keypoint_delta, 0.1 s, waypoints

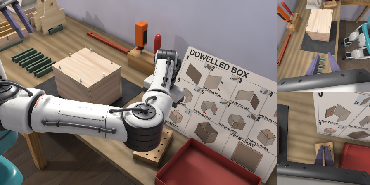R 86 744 718, 0 100 0, 78 0 -63, 6. L -441 581 1043, 40 90 -17, -41 1 -91, 37. Base. Camera 812, 1 65 76, 100 -1 0

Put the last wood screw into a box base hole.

R475459533504501496495500503 L499501501502498498502498498 B500500500
